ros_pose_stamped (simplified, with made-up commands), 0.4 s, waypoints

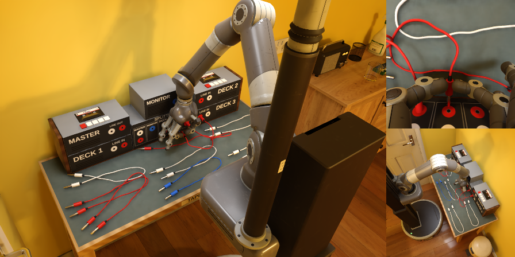R 571 -50 48, 0 0 -100, 1 100 0, 6, tips 0 -17 159, 30 95 175, 0 12 161, -30 95 176. Camera -363 570 996, 63 -45 -63, -55 -83 4
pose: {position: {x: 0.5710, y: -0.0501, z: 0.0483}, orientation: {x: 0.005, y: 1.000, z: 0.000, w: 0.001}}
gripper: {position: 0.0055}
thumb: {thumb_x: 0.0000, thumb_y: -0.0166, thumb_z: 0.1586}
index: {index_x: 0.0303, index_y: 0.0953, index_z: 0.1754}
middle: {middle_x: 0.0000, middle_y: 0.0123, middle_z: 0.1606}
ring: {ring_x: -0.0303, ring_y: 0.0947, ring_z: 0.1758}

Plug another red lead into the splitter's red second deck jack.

pose: {position: {x: 0.5806, y: -0.0505, z: 0.0501}, orientation: {x: 0.001, y: 1.000, z: 0.002, w: -0.008}}
gripper: {position: 0.0000}
thumb: {thumb_x: 0.0000, thumb_y: 0.0024, thumb_z: 0.1456}
index: {index_x: 0.0303, index_y: 0.0958, index_z: 0.1752}
middle: {middle_x: 0.0000, middle_y: -0.0168, middle_z: 0.1386}
ring: {ring_x: -0.0303, ring_y: 0.0949, ring_z: 0.1757}
